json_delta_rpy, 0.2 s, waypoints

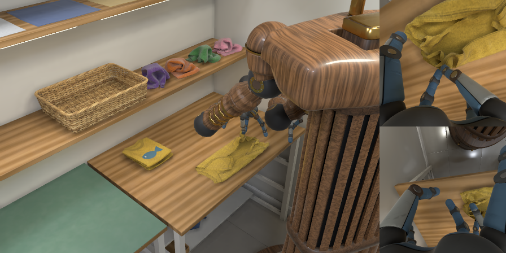R 552 -177 103, 0 0 -100, 42 91 0, 28, tips 0 -24 179, 146 0 158, 0 24 179, -146 0 157. L 644 27 74, -1 0 -100, -76 65 0, 0, tips 0 6 182, 116 0 177, 1 -12 182, -115 0 177. Base. Camera -841 788 1196, 80 -24 -55, -31 -95 -3

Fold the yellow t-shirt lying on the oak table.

{"right": {"position": {"x": -1.8, "y": 4.9, "z": -3.6}, "rotation": {"roll": -0.1, "pitch": 0.1, "yaw": -7.0}, "grip": 0.15, "thumb": {"thumb_x": 0.0, "thumb_y": 0.2, "thumb_z": 0.1}, "index": {"index_x": -0.4, "index_y": 0.0, "index_z": 0.3}, "middle": {"middle_x": 0.2, "middle_y": 0.2, "middle_z": -0.2}, "ring": {"ring_x": 1.1, "ring_y": 0.0, "ring_z": 1.1}}, "left": {"position": {"x": 20.6, "y": -4.4, "z": -1.0}, "rotation": {"roll": -0.2, "pitch": -0.4, "yaw": 8.5}, "thumb": {"thumb_x": 0.0, "thumb_y": -37.5, "thumb_z": -27.6}, "index": {"index_x": 0.0, "index_y": 0.0, "index_z": -0.1}, "middle": {"middle_x": -0.6, "middle_y": 51.6, "middle_z": -43.9}, "ring": {"ring_x": 0.0, "ring_y": 0.0, "ring_z": -0.1}}, "base": {"forward": 0.0, "left": -0.3, "turn_left": 0.0}}
